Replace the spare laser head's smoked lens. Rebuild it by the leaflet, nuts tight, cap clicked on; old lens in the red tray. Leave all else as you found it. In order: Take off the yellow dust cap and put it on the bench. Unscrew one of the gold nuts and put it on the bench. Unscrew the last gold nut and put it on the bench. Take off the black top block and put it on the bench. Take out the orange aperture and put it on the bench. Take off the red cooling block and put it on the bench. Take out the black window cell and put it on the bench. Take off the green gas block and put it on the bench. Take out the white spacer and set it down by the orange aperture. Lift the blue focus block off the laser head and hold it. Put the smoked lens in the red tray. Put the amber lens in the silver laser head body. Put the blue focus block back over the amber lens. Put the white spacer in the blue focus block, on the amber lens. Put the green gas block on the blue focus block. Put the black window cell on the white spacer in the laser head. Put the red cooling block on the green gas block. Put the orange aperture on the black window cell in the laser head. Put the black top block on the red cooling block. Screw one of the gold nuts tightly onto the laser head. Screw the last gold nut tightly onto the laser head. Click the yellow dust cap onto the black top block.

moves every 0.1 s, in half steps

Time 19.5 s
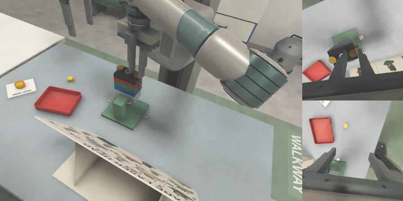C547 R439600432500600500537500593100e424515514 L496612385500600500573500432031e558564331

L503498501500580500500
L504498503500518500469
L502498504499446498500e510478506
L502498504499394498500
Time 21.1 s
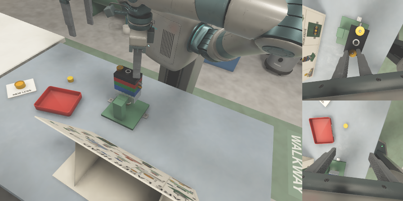C547 R440600432500600500537500593100e424515514 L496612385500600500489500599023e569540343

L501500502500354500500
L501500502500354500500
L501500502500354500500e512442554
L501500502500356500500
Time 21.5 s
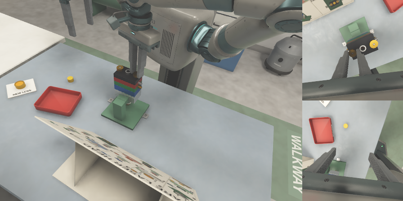C547 R440600432500600500537500593100e424515514 L496612385500600500419500558023e572531351

L501500502500354500500
L501500502499354498500e503440567
R501498502 L501500502499354498500
L501500502499376498500
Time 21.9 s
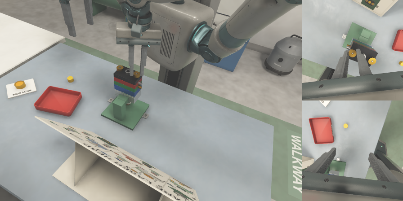C547 R440600432500600500537500593100e424515514 L496612385500600501402500479023e574521361

L501500502499420498500
hold
hold
L501500502500498500500
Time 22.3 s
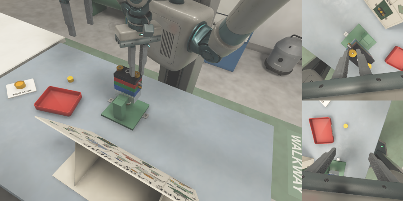C547 R439600432500600500537500593100e424515514 L496612385500600500411500455023e574516367

hold
hold
L501500502500548500510e495528462
L501500502500596500508
L501500502500632500500
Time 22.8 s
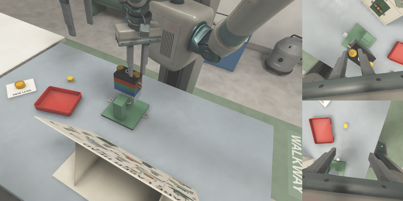C547 R439600432500600500537500593100e424515514 L496612386500600500403500474031e573519363

L502500499500644500500
L503498501500646500500e488564433
L503498501500646500500
L502498504500644500500
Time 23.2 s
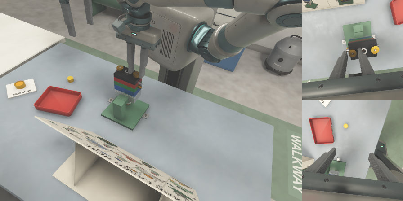C547 R439600432500600500537500593100e424515514 L496612385500600500416500554031e572530351

L501500502500644500500e482560449
L501500502500644500500
L501498502500646500500e482556458
L501498502500646500500
